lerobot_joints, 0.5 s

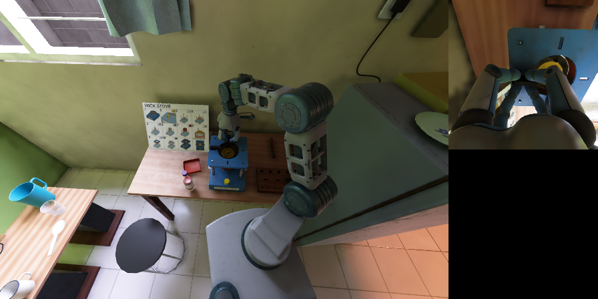R joints 59 -83 23 92 0 65 -98, 521 26 196, 0 0 -100, -53 85 0, 20, tips 0 -21 156, 19 0 157, 0 18 157, -17 0 157. Torso joints 483. Base. Head -11 52. Camera 13 149 771, 60 -12 -79, -19 -98 0
{"j1.pos": 58.8, "j2.pos": -83.0, "j3.pos": 23.1, "j4.pos": 91.8, "j5.pos": 0.0, "j6.pos": 65.1, "j7.pos": -97.8, "grip.pos": 12, "thumb_x.pos": 0.0, "thumb_y.pos": -20.6, "thumb_z.pos": 156.3, "index_x.pos": 19.0, "index_y.pos": 0.0, "index_z.pos": 157.0, "middle_x.pos": 0.0, "middle_y.pos": 18.2, "middle_z.pos": 156.8, "ring_x.pos": -16.9, "ring_y.pos": 0.0, "ring_z.pos": 157.4, "t1.pos": 483.4, "forward.pos": 0.0, "left.pos": 0.0, "turn_left.pos": 0.0, "pan.pos": -11.0, "tilt.pos": 52.3}

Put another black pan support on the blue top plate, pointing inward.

{"j1.pos": 58.8, "j2.pos": -83.0, "j3.pos": 23.1, "j4.pos": 91.8, "j5.pos": 0.0, "j6.pos": 65.1, "j7.pos": -97.8, "grip.pos": 28, "thumb_x.pos": 0.0, "thumb_y.pos": -32.2, "thumb_z.pos": 157.5, "index_x.pos": 31.5, "index_y.pos": 0.0, "index_z.pos": 157.2, "middle_x.pos": 0.0, "middle_y.pos": 32.3, "middle_z.pos": 157.7, "ring_x.pos": -32.4, "ring_y.pos": 0.0, "ring_z.pos": 157.4, "t1.pos": 483.4, "forward.pos": 0.0, "left.pos": 0.0, "turn_left.pos": 0.0, "pan.pos": -10.9, "tilt.pos": 52.2}
